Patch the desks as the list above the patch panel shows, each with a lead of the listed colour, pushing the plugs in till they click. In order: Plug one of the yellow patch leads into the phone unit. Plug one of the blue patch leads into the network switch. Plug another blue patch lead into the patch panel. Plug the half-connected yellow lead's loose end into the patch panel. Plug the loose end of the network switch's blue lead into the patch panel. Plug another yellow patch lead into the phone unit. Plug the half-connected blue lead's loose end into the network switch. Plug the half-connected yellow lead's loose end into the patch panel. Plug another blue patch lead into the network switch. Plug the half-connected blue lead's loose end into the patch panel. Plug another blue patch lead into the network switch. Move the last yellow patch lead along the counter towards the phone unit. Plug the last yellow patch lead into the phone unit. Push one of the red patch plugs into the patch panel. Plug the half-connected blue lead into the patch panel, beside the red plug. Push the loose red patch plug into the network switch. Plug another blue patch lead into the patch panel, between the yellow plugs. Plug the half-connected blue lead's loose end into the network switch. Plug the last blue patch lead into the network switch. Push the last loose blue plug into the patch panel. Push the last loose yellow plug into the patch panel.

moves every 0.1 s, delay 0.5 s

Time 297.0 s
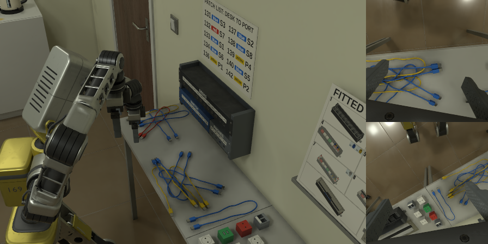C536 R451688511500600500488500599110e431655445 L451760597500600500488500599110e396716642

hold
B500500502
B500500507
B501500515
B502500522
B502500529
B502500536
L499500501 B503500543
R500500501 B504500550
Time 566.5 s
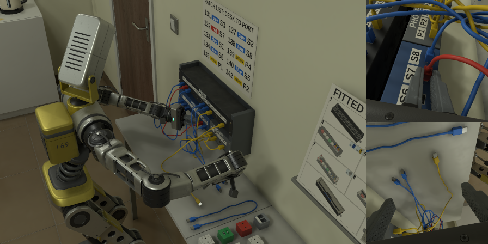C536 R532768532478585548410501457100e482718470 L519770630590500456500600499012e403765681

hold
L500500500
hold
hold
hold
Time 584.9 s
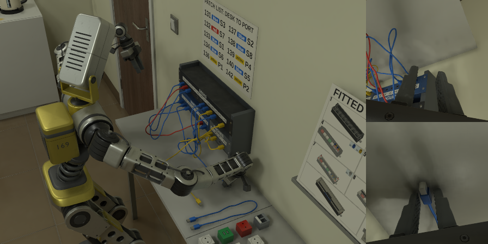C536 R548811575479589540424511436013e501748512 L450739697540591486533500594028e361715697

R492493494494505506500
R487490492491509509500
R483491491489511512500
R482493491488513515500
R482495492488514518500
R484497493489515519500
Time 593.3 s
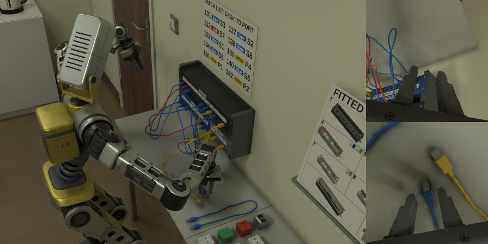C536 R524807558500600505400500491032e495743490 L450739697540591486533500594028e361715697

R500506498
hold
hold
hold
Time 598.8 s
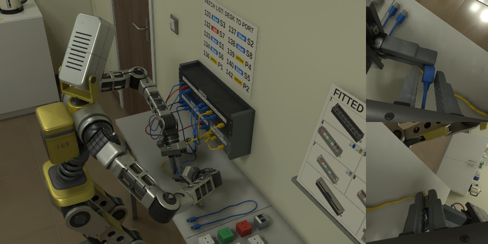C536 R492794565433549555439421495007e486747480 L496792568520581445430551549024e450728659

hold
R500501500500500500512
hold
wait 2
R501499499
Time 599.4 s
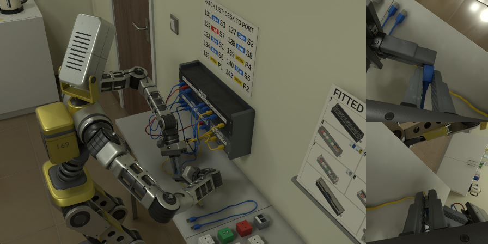C536 R492794565433549556439421495007e486747480 L496792569520581445430551550014e450728659

R502498496
R506495491
R510493486
R513490482500502500500 L498500501501503501500
R516486479500505501500 L495500503501507502500
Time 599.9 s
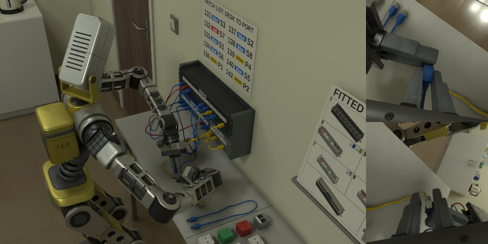C536 R492794565432549555439421495019e486747480 L496792568520581445430551549014e450728659

R517483480501510502500 L492499506502512503500
R516482485502515503500 L488500509504517505500
R511486491502513502500 L488499507504516504500
R505494496501507501500e497486493 L493499503502509502500
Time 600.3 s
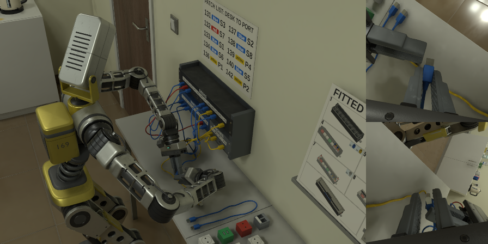C536 R495791560433549556439421495019e485745479 L496792569520581445430551550014e450728659

Re503487499
Re505488501
hold
Re503492501
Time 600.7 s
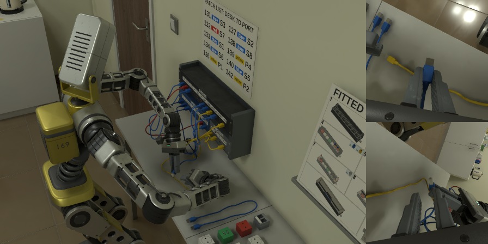C536 R502784553442546567441419504019e482739473 L492792571504584446439545565014e449730659

Re503490501
Re503490501
Re504492502
Re504491502
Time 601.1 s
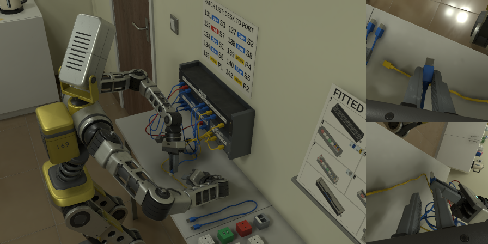C536 R503784552444545569441419505019e482733471 L491792572501584446442544568014e449730659

hold
Re505492503
Re505489503
Re505489503
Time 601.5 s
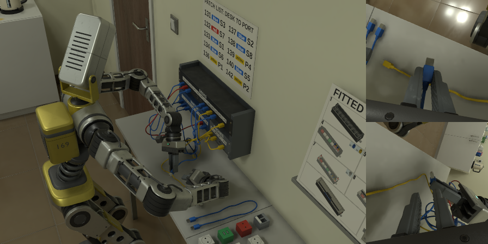C536 R503784552444545569441419505019e483730472 L491792572501584446442544568014e449730659

R501499501501502500509 L498500502501503501500
R504496506504511501500 L491500507504513503500e502497496
R507494511507518501500 L485499512506522505500e504496492
R508496515508521500500 L483499514507526505500e505495490
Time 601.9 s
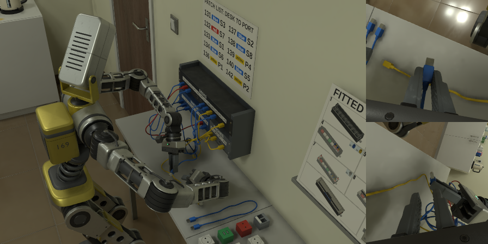C536 R503784552444545569441419505019e485726473 L491792572501584446442544568014e449730659

R509499519507521499500 L483499515508527504500e505496489
R509501520506521498500 L485498516508527503500e506495487
R511502519505520497500 L487497517508526503500e505493488
R512504517503520496500 L489497518507527502500e505492488
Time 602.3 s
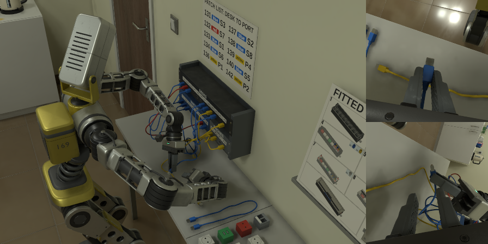C536 R504782554451542577443418508028e484723472 L489792574492586450450540577014e450730658

R513505516500520496500 L491496519506527501500
R513505514498519497500 L494495520505527500500
R513506511496518497500 L496495520505528499500
R512508508493517497500 L497495521505528498500
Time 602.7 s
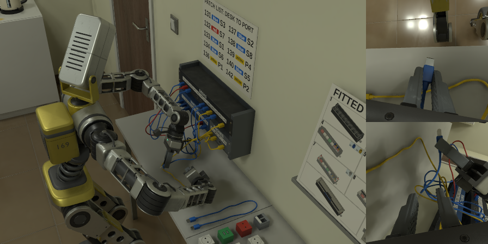C536 R508782562478534592445418517028e479724468 L482791581470590468482528594014e452728653

R510509505490516497500 L497494521504527498500
R508509503488514498500 L497494520504527498500e501488499
R506509501486512498500 L498494520504528498500e500486499
R504507499484509498500e506499504 L499494520504528498500e500487502
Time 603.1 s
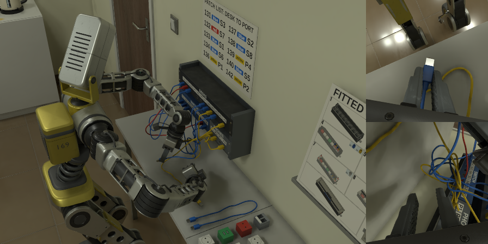C536 R514784569507535594448421533028e478725467 L478789589461591489521520596014e454725649

R503507496483507499500 L500493520503527498500e498488504
R501506494481505500500 L501492520503527499500
R500504492479502501500 L502490520504527499500
R498503490478500502500 L503489520505527499500
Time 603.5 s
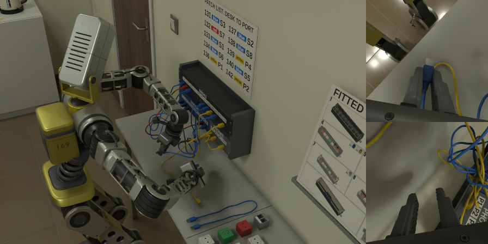C536 R518788571528548583455430556028e478726467 L477786598464593511559513580014e454721648

R498502487478498503500 L504488519506527499500
R499500484477497504500 L504487519506527499500
R500498482477495505500 L505487519505527499500e494482509
R500498480477494507500 L506488519505527499500e492480511
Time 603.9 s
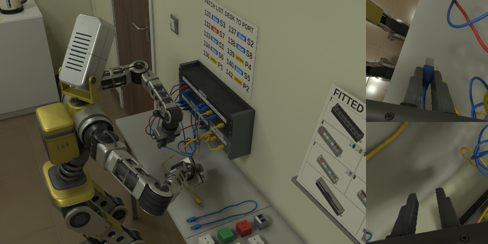C536 R519791569536567565460448576028e481726469 L477783606474592529586508550014e454716650

R501498478478495509500 L506488518505527498500
R501498476479495512500 L506488517505527497500
R501498475480495515500 L508488517504527497500
R500500474481496518500e513492517 L510490518504527497500
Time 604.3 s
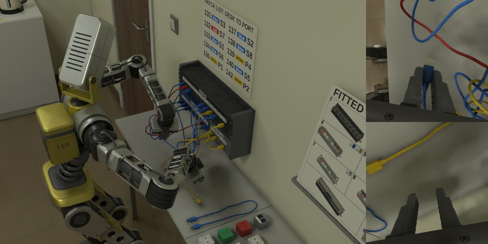C536 R518791563531587540459474587028e485723473 L479778615491590544599504511014e452710652

R499503473482497520500e513493518 L514492518505526496500
R498506472484499521500e512498517 L519494518506526495500
R496507472486500522500e511503517 L523496518506526495500
R494509472488502523500e509505514 L525497518506525494500
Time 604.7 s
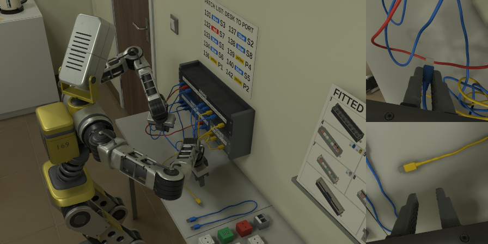C536 R518790553514598512453496588028e491719478 L481773623513586549596502471014e448702658

R494511473489503523500e509508515 L525499517505523494500
R493512474490503521500e508509515 L526500516503520495500
R493513477492504518500 L525502515502516496500
R495513482494503513500 L523503513501511498500
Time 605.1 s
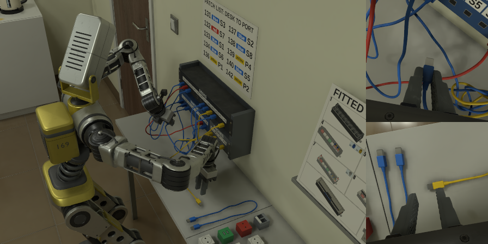C536 R517792541484598487450503586028e496717486 L488769631538581546577500436014e442697666

R497512488496502509500 L521503510500507499500
R498510494 L516503508500504500500
R499507498499500501500 L511502506500502500500
hold
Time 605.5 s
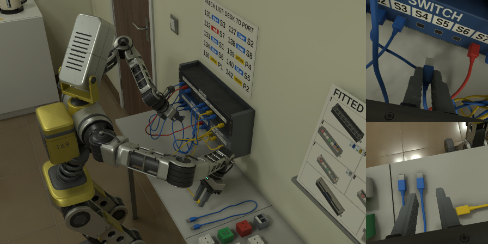C536 R515796530453584474453501588028e500720492 L499769638557574535553500415014e435697674

hold
hold
L500500500500501500500
hold
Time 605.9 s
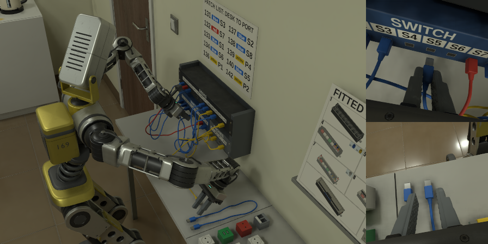C536 R513801526443577471455500589028e501724495 L507771642561574530544500410014e433699677

hold
hold
hold
hold
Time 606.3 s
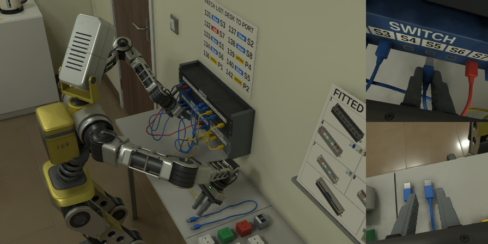C536 R513801526443577471455500589028e501725496 L508771642561573530544500410014e433699677

hold
hold
hold
L502500502
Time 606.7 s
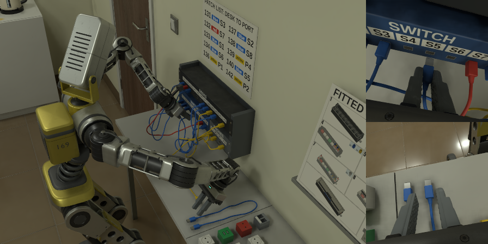C536 R513801526443577471455500589028e501725495 L508771642561573529543500410014e433700677

L505500504
L506500504500501500500
L506500504
L507500504
L508500504
L510499505
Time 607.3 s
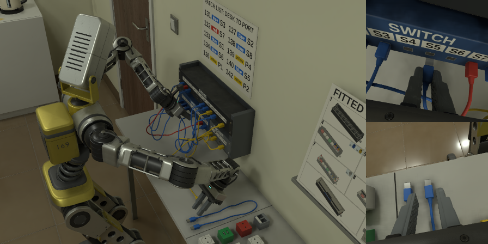C536 R513801526443577471455500589028e501725495 L509771643561573529543500410014e433700677

L512499505
L512499506
R501501500 L513499506
L510499505
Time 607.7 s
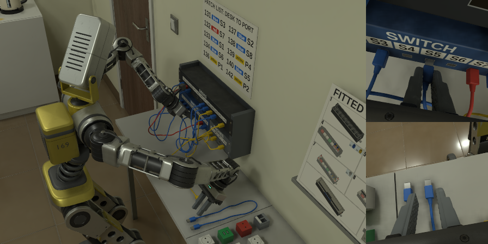C536 R513801526443577471455500589028e501725495 L511771644561574529542500409014e433700677

L509499505
L506499503
L503499502
hold
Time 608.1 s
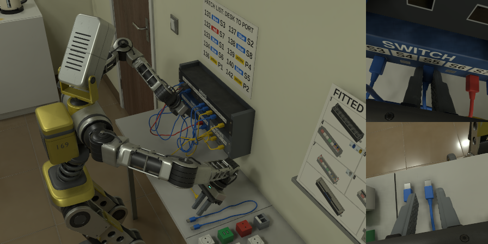C536 R513801526443577471455500589028e501725495 L513771645561574529543500409014e434701676

hold
L500500500500500500500
hold
hold
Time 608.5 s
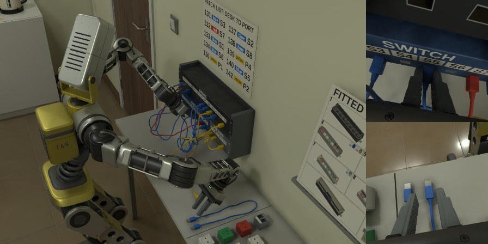C536 R513801525443577471455500589028e501725495 L513771645561574529543500409014e434701676

hold
R497506499498503503500 L500500500500500500510
R494513498496505505500 L500499500500500500509
R493517498495504504500 L499495499
R493517498496503503500 L496489499
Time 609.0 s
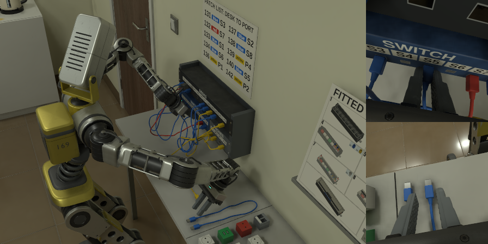C536 R513801525443577471455500589028e501725495 L513771645561574529543500410014e434701677

R495514498 L489482496
R497509499 L482476492
R499504500 L474472489
R500502500500500500472 L468471487
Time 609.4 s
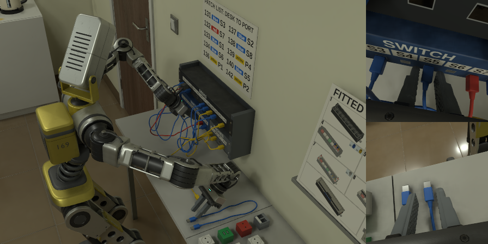C536 R511806525438572470459502591028e502728498 L513770645561573529543500410023e434700677

L464473489
L461477493
L462481504500498501500e474484509
L465484516499496502500
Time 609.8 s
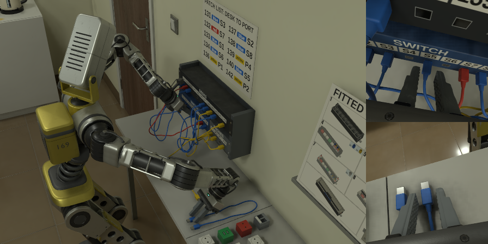C536 R510810524436571470461503592028e502730499 L506761642561573529543500410023e429694678

L469488528499495503500
L471491537499495503500
L471492542498494503500
L471492544498494503500
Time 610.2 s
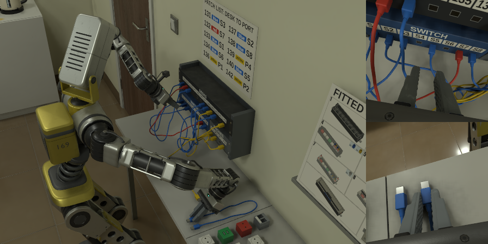C536 R510810524436571470461503592014e502731500 L491751639561573529543500410023e423688680

L472492544499494503500
L472493543499494503500e450518511
L472492543498494503500e451521507
L473492543498494502500e456525504
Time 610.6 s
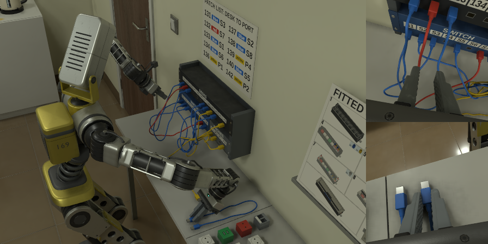C536 R510810524436571470461503592014e502731500 L478746652557576532549500413023e406687688

L474493541499494502500
L477494536499494502500
L482495528499495502500
L487496520499497502500
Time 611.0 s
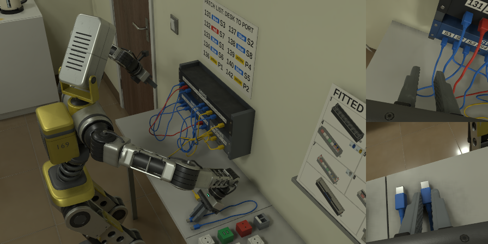C536 R510810524436571470461503592014e502731499 L466742671551579535556500417023e383694696

L493497511
hold
hold
hold
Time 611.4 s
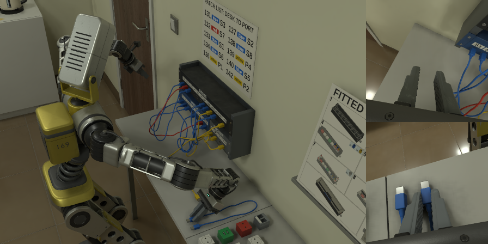C536 R510810524436571470461503592014e502731499 L454739688545581536563499423023e364707696

R500495500500497500500
R501489500500493500500
R502485501501488500500
R503484502501483501500
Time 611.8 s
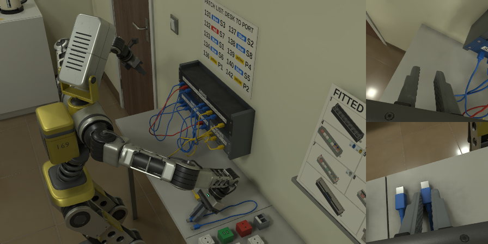C536 R510810524436571470461503592014e502731499 L452738691544582537564500423023e362709696

R505484502500478501500
R506485503500474501500e505489511
R506486503500472501500e505486512
R506486504500472501500e503488508
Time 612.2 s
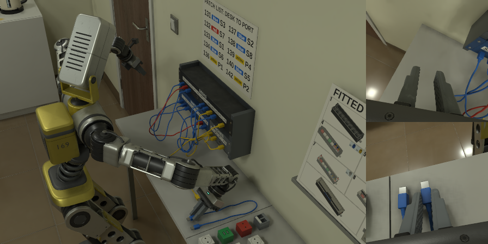C536 R510806524439571464452503588014e502729499 L452738691544582537564500423023e362709696

R506486506501473501500e503490508
R504485509501473501500
R501484516502473500500
R498484523504473499500
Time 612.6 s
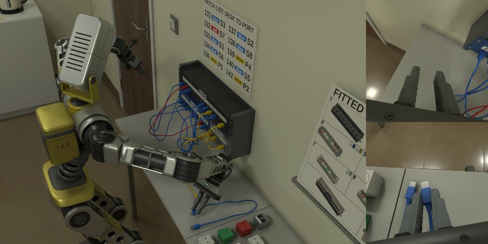C536 R512801525453571448427502568014e504726502 L452738691544582537564500423023e362709696

R494483530506473500500
R491483536507473500500
R489483539507474500500
R489482540507474501500e503486520
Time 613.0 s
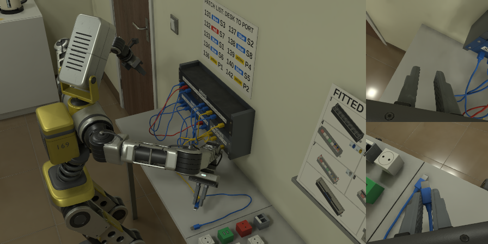C536 R514794529477571434406500533014e505721506 L452738691544582537564500423023e362709696

R488482541506474502500e502484523
R488482542506474502500e500479527
R486483542504474502500e498477532 L500500501
R485482542501473501500e497479535
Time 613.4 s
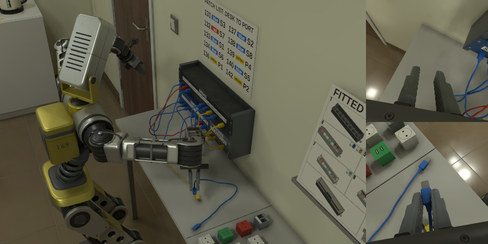C536 R511787542505577437400500492014e506716510 L452738691544582537564500423023e362709696

R484482542498473499500e493478542
R483482543497474497500e489475545
R482482544497474496500e486479545
R482482544496473495500e483483543
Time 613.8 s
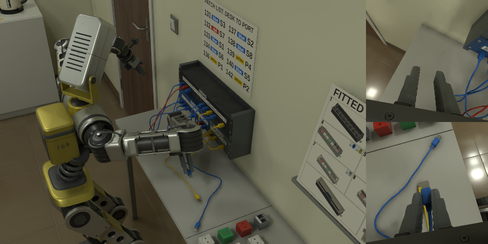C536 R506779560526583450411500454014e507709521 L452738691544582537564500423023e362709696

R482482544497473494500e477477541
R484482545498473494500e476477535
R489485544499473495500e481485525
R494490542499473496500e487492517
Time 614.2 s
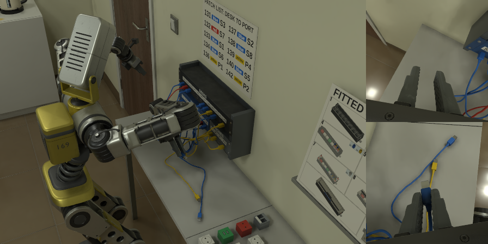C536 R499771579546580462436500423014e504699539 L452738691544582537564500423023e362709696

R503494541500473497500
R509498540500473498500
R514501538501473499500e507507493
R517503536501474499500e511509489
